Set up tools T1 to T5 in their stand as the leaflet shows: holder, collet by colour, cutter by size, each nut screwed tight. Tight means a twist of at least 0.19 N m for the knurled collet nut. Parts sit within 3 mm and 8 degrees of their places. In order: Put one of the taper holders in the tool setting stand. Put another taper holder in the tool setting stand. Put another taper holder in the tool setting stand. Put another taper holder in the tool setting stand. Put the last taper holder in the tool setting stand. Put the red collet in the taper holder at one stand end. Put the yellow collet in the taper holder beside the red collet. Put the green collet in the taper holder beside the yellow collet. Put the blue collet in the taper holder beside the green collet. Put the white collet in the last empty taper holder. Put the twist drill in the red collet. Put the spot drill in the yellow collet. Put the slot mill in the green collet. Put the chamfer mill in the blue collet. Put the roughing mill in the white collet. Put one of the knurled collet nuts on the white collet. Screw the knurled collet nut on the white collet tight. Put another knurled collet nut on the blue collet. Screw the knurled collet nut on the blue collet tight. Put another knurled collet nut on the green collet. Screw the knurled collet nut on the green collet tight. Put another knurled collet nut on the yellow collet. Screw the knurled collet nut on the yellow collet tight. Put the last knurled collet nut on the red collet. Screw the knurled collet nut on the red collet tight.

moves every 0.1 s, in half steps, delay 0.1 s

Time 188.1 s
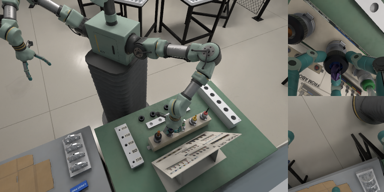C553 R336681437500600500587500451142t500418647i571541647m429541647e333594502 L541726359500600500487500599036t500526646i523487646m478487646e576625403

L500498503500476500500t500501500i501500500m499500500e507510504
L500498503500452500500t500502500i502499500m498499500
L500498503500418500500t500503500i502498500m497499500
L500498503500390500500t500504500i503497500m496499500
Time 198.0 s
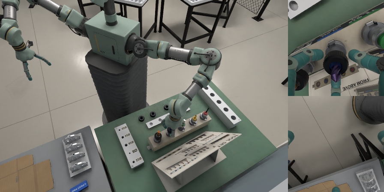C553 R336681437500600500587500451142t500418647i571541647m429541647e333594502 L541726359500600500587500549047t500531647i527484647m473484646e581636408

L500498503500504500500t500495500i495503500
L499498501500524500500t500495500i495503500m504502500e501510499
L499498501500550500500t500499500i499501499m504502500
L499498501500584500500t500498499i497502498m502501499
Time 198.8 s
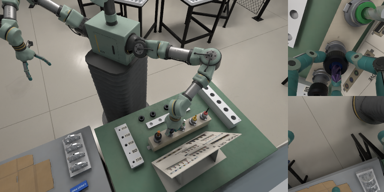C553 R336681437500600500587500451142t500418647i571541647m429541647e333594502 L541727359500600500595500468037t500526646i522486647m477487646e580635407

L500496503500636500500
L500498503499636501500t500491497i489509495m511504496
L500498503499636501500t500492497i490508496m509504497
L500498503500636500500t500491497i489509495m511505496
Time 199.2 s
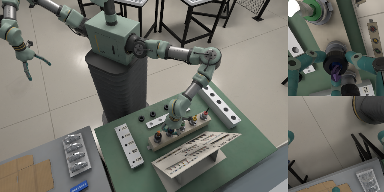C553 R336681437500600500587500451142t500418647i571541647m429541647e333594502 L541727359500600500541500409036t500526646i523486647m477487646e580633406

L500496503500638500500t500490496i488510494m512506495e499500496
L500498503500638500500t500491497i489509495m511504496
L500498503500636500500t500490496i488510494m512505495
L500498503500636500500t500489496i486510494m514506495
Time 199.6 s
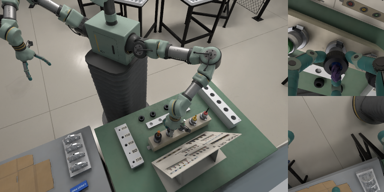C553 R336681437500600500587500451142t500418647i571541647m429541647e333594502 L541727359500600500460500408036t500526646i523486646m477487646e579632406

L500496503500636500500t500491497i488509495m511505496
L500496503500636500500t500492497i490508495m510504496
L500498503499636501500t500491497i488509495m511505496
L500498503499636501500t500490496i487510494m513506495
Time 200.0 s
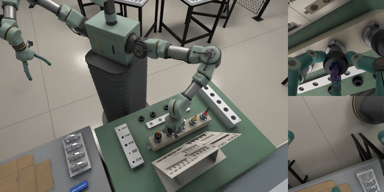C553 R336681437500600500587500451142t500418647i571541647m429541647e333594502 L541727359500600500406500466036t500526646i523486647m477487646e578630405

L500496503500636500500t500489496i486511494
L500496503500636500500
L499498501500636500500
L499498501500636500500e497496497
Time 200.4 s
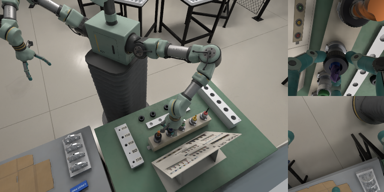C553 R336681437500600500587500451142t500418647i571541647m429541647e333594502 L541727359500600500411500546036t500526646i523487647m477487646e577628404

L499498501500636500500
L499496501500636500500
L500496503500630500500
L500498503500592500500
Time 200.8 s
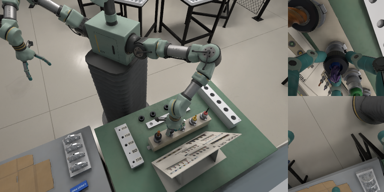C553 R336681437500600500587500451142t500418647i571541647m429541647e333594502 L541727359500600500463500593036t500526646i522487647m477488646e577627404

Lt500491497i489509495m512504496
L500496503500514500500t500492497i491508496m510503496
Li491509496
hold
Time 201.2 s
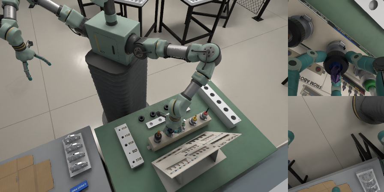C553 R336681437500600500587500451142t500418647i571541647m429541647e333594502 L541727359500600500493500600036t500526646i523487647m477487646e576626403

Lt500494498i493506497m507503497
L499498501500498500500t500498499i497502499m502501499
L500498503500492500500t500501500i500499500m499500500
L500498503500476500500t500502500i502499500m498499500
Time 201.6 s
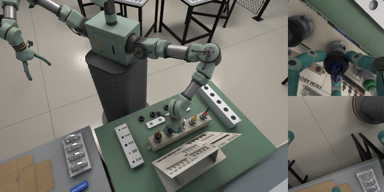C553 R336681437500600500587500451142t500418647i571541647m429541647e333594502 L541727359500600500491500600038t500528647i523487647m476487646e576626403

L500496503500452500500t500503500i503498500m497498500
L500498503500420500500t500504500i503498500m497498500
L500498503500392500500i503498500
L500498503500374500500
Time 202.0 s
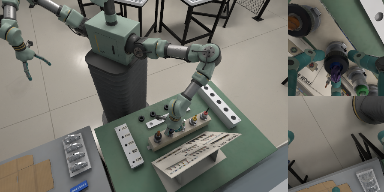C553 R336681437500600500587500451142t500418647i571541647m429541647e333594502 L541727359500600500452500588046t500532647i527485647m473485646e576627404

L500496503500366500500
L500496503500366500500m499499500e510518507
L500496503500366500500
L500498503500366500500
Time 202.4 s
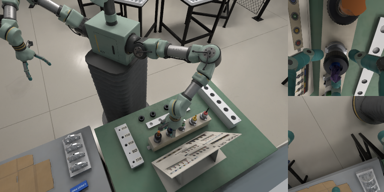C553 R336681437500600500587500451142t500418647i571541647m429541647e333594502 L541727359500600500403500526048t500532647i528484647m472484646e578629405

L500498503499366499500
L500498503500364500500
L500498503500366500500
L500496503500366500500
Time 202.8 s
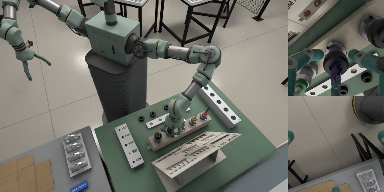C553 R336681437500600500587500451142t500418647i571541647m429541647e333594502 L541727359500600500415500447048t500532647i528484647m472484646e579631406

L500496503500366500500
L500496503500364500500
L500498503500364500500
L500498503500366500500
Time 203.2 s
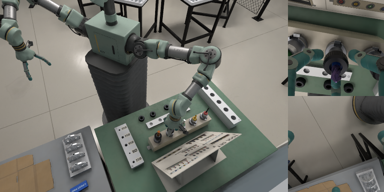C553 R336681437500600500587500451142t500418647i571541647m429541647e333594502 L541727359500600500470500405048t500532647i528484647m472484646e579632406

L500498503500366500500
L500496503500366500500
L500496503500366500500
L500498503500366500500
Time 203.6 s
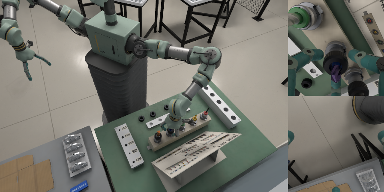C553 R336681437500600500587500451142t500418647i571541647m429541647e333594502 L541727359500600500557500418048t500532647i528484647m472484646e580633407

L500498503500366500500
L499498501500366500500e506518503
L500496503500366500500
L500496503500366500500
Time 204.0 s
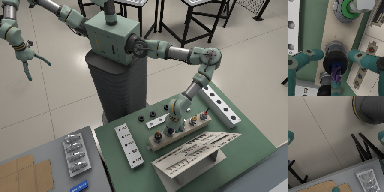C553 R336681437500600500587500451142t500418647i571541647m429541647e333594502 L541727358500600500599500485048t500532647i528484647m472484646e581635407

L500498503500364500500
L500498503500364500500
L500498503500372500500
L500496503500412500500
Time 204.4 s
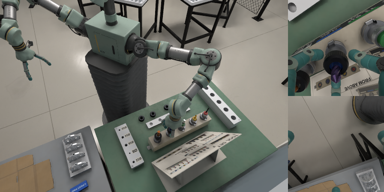C553 R336681437500600500587500451142t500418647i571541647m429541647e333594502 L541727359500600500579500561048t500532647i528484647m472484646e581637408

L499496501500454500500
hold
L500498503
hold
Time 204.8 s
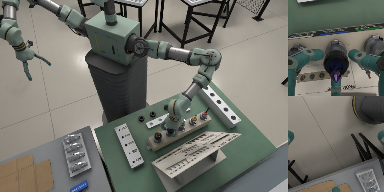C553 R336681437500600500587500451142t500418647i571541647m429541647e333594502 L541727359500600500565500576048t500532647i528484647m472484646e581637408

Lt500496500i496503500m503502500
Lt500495500i495503499m504502500
L500498503500506500500t500495500i495503499m504502500
L500498503500524500500t500495500i495503500m504502500
L500498503500550500500t500495500i499501500m504502500
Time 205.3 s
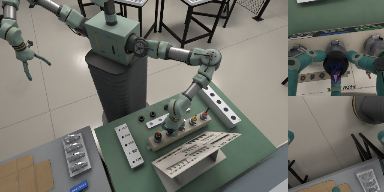C553 R336681437500600500587500451142t500418647i571541647m429541647e333594502 L541727359500600500568500573038t500527647i523487647m476486646e581637408

L500496503500580500500t500501500i501500500m504502500
L500496503500604500500t500497499i495503498m504502499
L499498501500620500500t500492496i489507495m509505496
L500498503500624500500t500490496i487508495m511505495
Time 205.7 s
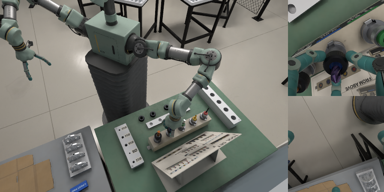C553 R336681437500600500587500451142t500418647i571541647m429541647e333594502 L541727359500600500597500526036t500526647i523486647m477487647e581636407

L500498503500626500500
L500496503500626500500i489507496m510504496e499502496
L500496503500626500500
L499496501499626501500m511504496
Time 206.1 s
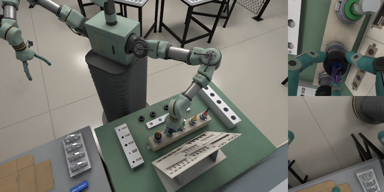C553 R336681437500600500587500451142t500418647i571541647m429541647e333594502 L541727359500600500588500452036t500526646i522487647m477488646e580635407

L500498503500626500500
L500496503500626500500
L500496503500624500500
L500496503500624500500
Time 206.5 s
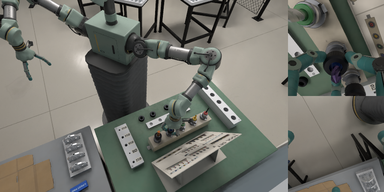C553 R336681437500600500587500451142t500418647i571541647m429541647e333594502 L541727359500600500531500405036t500526646i522487647m477487646e580634406

L500496503500626500500
L500496503500626500500i490508495m511503496
L500496503499626501500
L500496503499624501500
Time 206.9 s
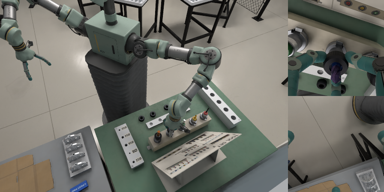C553 R336681437500600500587500451142t500418647i571541647m429541647e333594502 L541727359500600500457500410036t500526646i522487646m477487646e579632406

L500496503500616500500
L500496503500606500500
L500496503500594500500
L500496503500582500500
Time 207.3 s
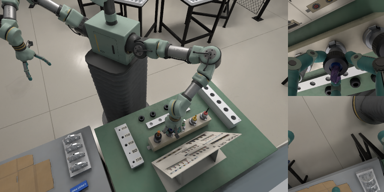C553 R336681437500600500587500451142t500418647i571541647m429541647e333594502 L541727359500600500411500455036t500526646i523487646m477487646e578630405

L500496503500570500500t500491497i488508495m512504495e500504500
L500496503500556500500m512505495
L500496503500536500500t500490497
L500496503500518500500
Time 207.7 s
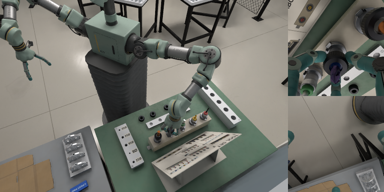C553 R336681437500600500587500451142t500418647i571541647m429541647e333594502 L541727359500600500400500490035t500525646i523487646m478487646e578630405

Li487509494m513505495
Lt500490496
hold
L500496503500504500500t500487495i483511492m517508493
L500496503500526500500t500484494i480513490m520509491
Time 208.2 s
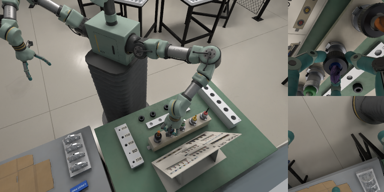C553 R336681437500600500587500451142t500418647i571541647m429541647e333594502 L541727359500600500400500493035t500525646i523487646m478487646e578630405

L501496501500552500500t500484493i479513489m520510490
L501496501500568500500
L501496501500564500500
L500496503500544500500
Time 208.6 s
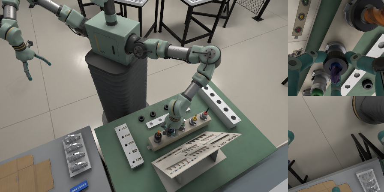C553 R336681437500600500587500451142t500418647i571541647m429541647e333594502 L541727359500600500402500522034t500525646i522487646m478487646e578629405

hold
hold
hold
hold
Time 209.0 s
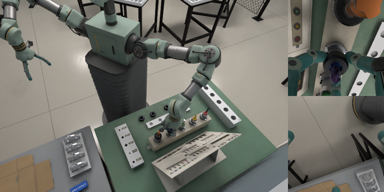C553 R336681437500600500587500451142t500418647i571541647m429541647e333594502 L541727359500600500406500535034t500525646i522487646m478487646e578629404

L501496501500528500500
L501496501500554500500
L501496501500568500500
L500496503500564500500
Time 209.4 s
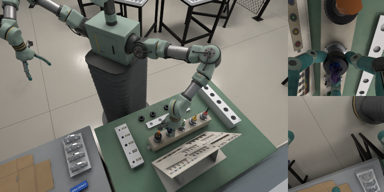C553 R336681437500600500587500451142t500418647i571541647m429541647e333594502 L541727359500600500418500557034t500525646i522487646m478487646e577629404

L500496503500544500500
hold
hold
hold
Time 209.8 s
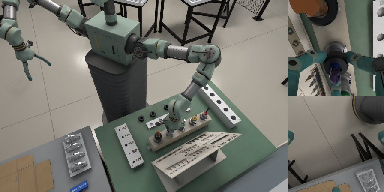C553 R336681437500600500587500451142t500418647i571541647m429541647e333594502 L541727359500600501430500572034t500525646i522487646m478487646e577628404

hold
L501496501499528501500
L501496501499554501500
L501496501499570499500
L500496503499564499500m522507490
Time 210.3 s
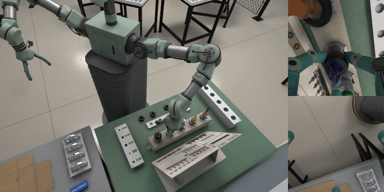C553 R336681437500600500587500451142t500418647i571541647m429541647e333594502 L541727359499600500445500583035t500525646i520486646m476489646e577627404

L503496503499546499500i484517490m524504490
L501496501500524500500
Li486521489m525499490
Li486522489m525498490
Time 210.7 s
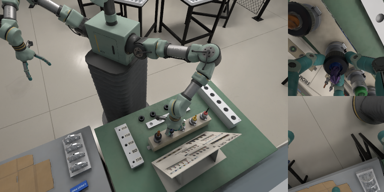C553 R336681437500600500587500451142t500418647i571541647m429541647e333594502 L541727359500600500466500594035t500525646i519482646m475493646e576627403

hold
L500496503500504500500i485524488m525499490
L499496504500518500500i486523489m521503491
L500496503500534500500
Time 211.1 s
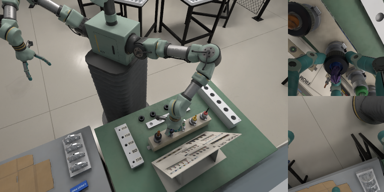C553 R336681437500600500587500451142t500418647i571541647m429541647e333594502 L541727359500600500467500594034t500525646i521486646m479487646e576626403

L500496503500542500500
L500496503500540500500
L500496503500528500500
Lm523500491
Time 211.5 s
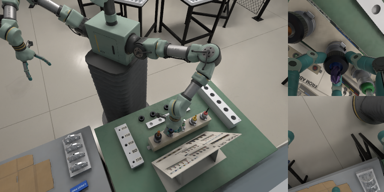C553 R336681437500600500587500451142t500418647i571541647m429541647e333594502 L541727359500600500487500599034t500525646i520486646m477490646e576626403

hold
Li486523489m524499491
hold
Lt500487495i487515492m518502493
Lt500496498i496506498m506500498
L500492503t500501500i501500500m499500500
L500474503t500502500i502500500m499498500
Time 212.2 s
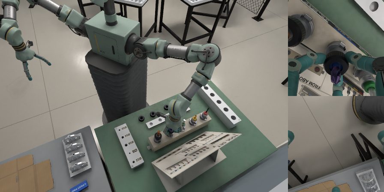C553 R336681437500600500587500451142t500418647i571541647m429541647e333594502 L541727359500600500490500600036t500526646i520484646m475490646e576626403

L500450503t500503500i503499500m498498500
L500424503t500503500i504498500m497498500
L499410504t500509500i510496500m493494500e497450528
L500414506i509497500m494494501e497454528
